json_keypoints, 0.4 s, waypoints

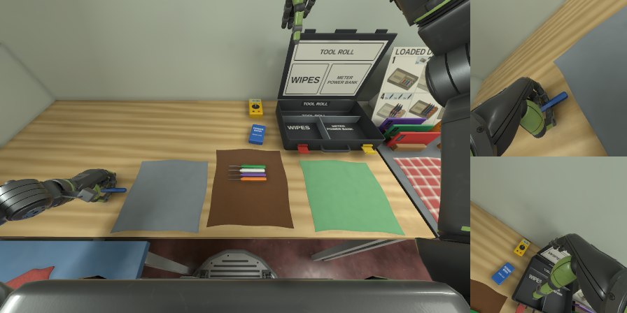R 598 -137 371, 0 0 -100, 100 0 0, 96, tips 15 -12 123, 21 106 124, 4 106 125, -13 107 122, -28 104 102. L 342 411 -5, 3 -1 -100, -100 -1 -3, 3, tips 18 -33 105, 18 -59 107, 7 -43 67, -9 -40 59, -21 -40 54. Base. Head 0 52. Camera 96 1 504, 61 0 -79, 0 -100 0
{"right": {"points": [598.3, -137.1, 491.4, 540.1, -137.3, 371.5, 656.1, -137.3, 371.3], "thumb": [15.0, -12.0, 123.1], "index": [21.1, 105.6, 124.2], "middle": [4.0, 106.3, 125.3], "ring": [-12.5, 106.7, 121.6], "little": [-28.1, 104.4, 102.2]}, "left": {"points": [338.7, 412.4, 114.7, 330.5, 410.9, -5.5, 353.4, 411.2, -4.9], "thumb": [17.7, -33.3, 105.5], "index": [18.4, -59.0, 107.0], "middle": [6.8, -43.4, 67.1], "ring": [-9.5, -40.4, 59.3], "little": [-21.1, -39.9, 53.8]}, "base": [0.0, 0.0, 0.000], "head": [0.002, 0.909]}

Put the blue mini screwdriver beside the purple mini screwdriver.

{"right": {"points": [598.6, -136.9, 491.3, 540.3, -136.9, 371.4, 656.3, -136.9, 371.2]}, "left": {"points": [338.9, 413.1, 115.5, 331.2, 411.7, -4.7, 351.7, 412.0, -4.3], "thumb": [18.2, -34.2, 105.2], "index": [19.4, -56.0, 106.6], "middle": [6.8, -43.9, 64.7], "ring": [-10.0, -41.8, 58.1], "little": [-21.0, -40.5, 52.5]}, "base": [-0.1, 0.0, 0.000]}
